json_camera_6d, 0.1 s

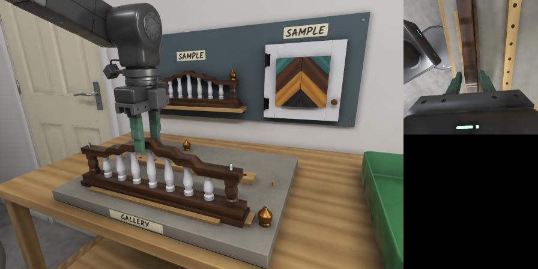R -114 16 518, 2 95 32, 45 -29 84, 42. Camera 327, -5 -95 -30
{"arm": {"position": [-0.114, 0.016, 0.518], "rotation": [-0.892, -0.127, 0.435, 0.452, -0.293, 0.842], "gripper": 0.042}}

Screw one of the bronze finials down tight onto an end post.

{"arm": {"position": [-0.114, 0.005, 0.514], "rotation": [-0.894, -0.126, 0.431, 0.448, -0.294, 0.844], "gripper": 0.042}}
